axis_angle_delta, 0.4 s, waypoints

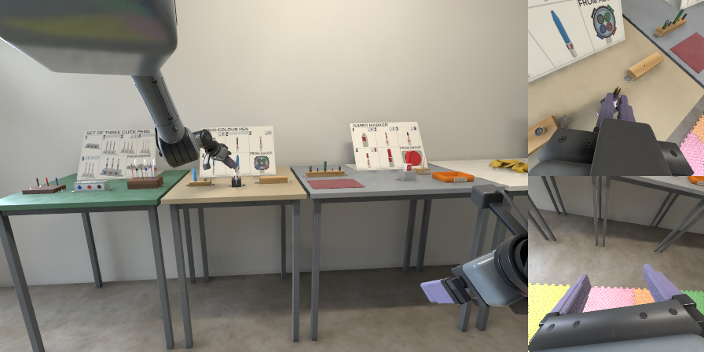R 444 -307 83, 42 64 -65, 91 -29 30, 94. L 444 648 107, 71 25 -65, 33 -94 0, 13. Base. Camera 12 -477 340, 46 86 -24, 88 -47 -2

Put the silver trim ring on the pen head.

left position: -2.6 0.1 0.7; rotation: 0.16 0.54 -0.83 7.3; gripper: 2.5
base: 0.0 0.0 0.0
